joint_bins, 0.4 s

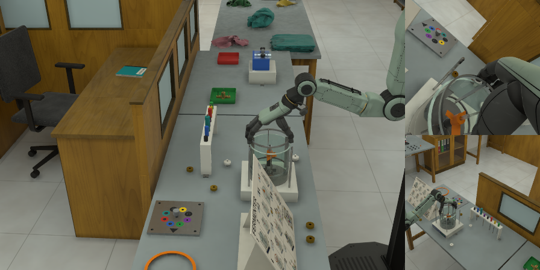R joints 5 -4 115 -6 -76 3, 536 -43 219, -4 -7 -100, 99 -16 -3, 115, tips 20 -22 142, 27 135 142, 5 136 144, -17 133 142. Torso joints 838. Base. Camera 888 1543 1151, -5 -87 -49, -100 7 -3

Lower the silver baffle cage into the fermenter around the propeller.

128 128 126 128 130 128 255 130 118 125 129 134 125 128 134 126 125 137 125 128 128 128 128
